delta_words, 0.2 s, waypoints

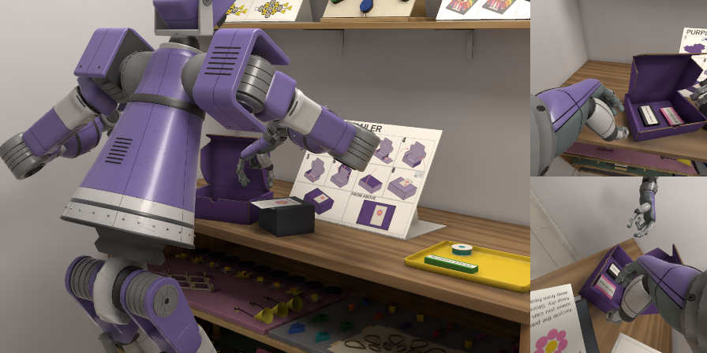R -21 410 1992, 11 97 22, -89 0 45, 58, tips 15 11 124, 24 83 125, 7 83 125, -10 40 66. L -283 391 2082, 54 82 -21, -36 0 -93, 31, tips 15 -24 125, 24 -70 126, 6 -70 125, -10 -40 66. Base. Camera 524, 0 19 98, 100 0 0

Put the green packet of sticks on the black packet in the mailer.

R right 48 up 5 near 27 tipnear 1 cw 2 open 1t500500500i500500500m500500500r500500500 L right 0t500500500i500499500r500500500 B500500500
